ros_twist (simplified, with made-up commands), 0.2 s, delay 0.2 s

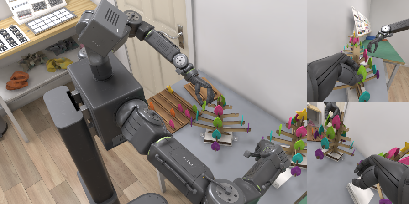R 448 -322 142, -10 27 -96, 78 62 10, 14, tips 10 28 104, 18 54 105, 4 54 105, -10 61 102, -23 63 92. L 422 -23 198, -41 -57 -71, -73 67 -12, 3, tips 11 -33 103, 16 -52 106, 2 -45 104, -11 -61 102, -23 -63 92. Base. Camera -123 -820 1139, 27 68 -69, 87 -48 -13

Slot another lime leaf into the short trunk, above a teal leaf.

right_twist: {linear: {x: 0.000, y: 0.000, z: 0.000}, angular: {x: 0.00, y: 0.00, z: 0.00}}
right_gripper: {position: 0.014}
right_thumb: {thumb_x: 0.000, thumb_y: 0.000, thumb_z: 0.000}
right_index: {index_x: 0.000, index_y: 0.000, index_z: 0.000}
right_middle: {middle_x: 0.000, middle_y: 0.000, middle_z: 0.000}
right_ring: {ring_x: 0.000, ring_y: 0.000, ring_z: 0.000}
right_little: {little_x: 0.000, little_y: 0.000, little_z: 0.000}
left_twist: {linear: {x: 0.000, y: 0.001, z: -0.033}, angular: {x: 0.02, y: 0.00, z: -0.01}}
left_gripper: {position: 0.000}
left_thumb: {thumb_x: 0.000, thumb_y: -0.006, thumb_z: 0.001}
left_index: {index_x: 0.003, index_y: 0.014, index_z: -0.004}
left_middle: {middle_x: 0.004, middle_y: -0.004, middle_z: 0.005}
left_ring: {ring_x: 0.000, ring_y: 0.000, ring_z: 0.000}
left_little: {little_x: 0.000, little_y: 0.000, little_z: 0.000}
cmd_vel: {linear: {x: 0.000, y: 0.000}, angular: {z: 0.00}}
